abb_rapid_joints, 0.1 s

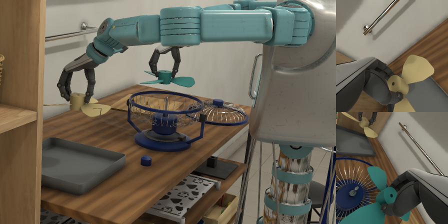R joints 86 47 -90 118 -130 64 -123, 484 -132 224, 0 0 -100, 92 39 0, 38, tips 15 19 124, 21 73 125, 4 71 125. L joints 95 47 -102 86 60 -52 54, 613 278 211, -1 0 -100, -100 -2 1, 38, tips 14 -18 124, 21 -72 126, 4 -70 125. Torso joints 341. Base. Camera -67 1688 642, 27 -92 -28, -95 -30 9
T_ROB_R: MoveAbsJ [85.5,46.6,-89.9,118.3,-130.1,64.4,-123.0], vmax, fine, tool0;
T_ROB_R: g_MoveTo 37.8;
T_ROB_R: Set_thumb [14.8,19.1,124.2];
T_ROB_R: Set_index [20.7,72.6,125.2];
T_ROB_R: Set_middle [3.9,71.3,125.1];
T_ROB_L: MoveAbsJ [94.6,46.8,-102.0,86.4,60.1,-52.0,54.4], vmax, fine, tool0;
T_ROB_L: g_MoveTo 37.5;
T_ROB_L: Set_thumb [14.5,-18.5,124.3];
T_ROB_L: Set_index [21.3,-71.9,125.5];
T_ROB_L: Set_middle [4.0,-70.1,125.0];
Set_torso [340.8];
Set_base [0.0,0.0,0.0];

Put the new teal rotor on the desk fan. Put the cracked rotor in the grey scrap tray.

T_ROB_R: MoveAbsJ [85.5,41.5,-90.3,120.5,-130.8,65.6,-122.2], vmax, fine, tool0;
T_ROB_R: g_MoveTo 23.3;
T_ROB_R: Set_thumb [16.2,39.0,120.1];
T_ROB_R: Set_index [20.6,59.8,122.3];
T_ROB_R: Set_middle [4.3,65.8,122.9];
T_ROB_L: MoveAbsJ [90.3,45.5,-103.1,79.2,57.7,-47.4,56.1], vmax, fine, tool0;
T_ROB_L: g_MoveTo 23.1;
T_ROB_L: Set_thumb [17.0,-38.5,120.3];
T_ROB_L: Set_index [20.5,-57.9,122.4];
T_ROB_L: Set_middle [4.5,-64.7,123.5];
Set_torso [339.9];
Set_base [0.1,0.0,0.0];
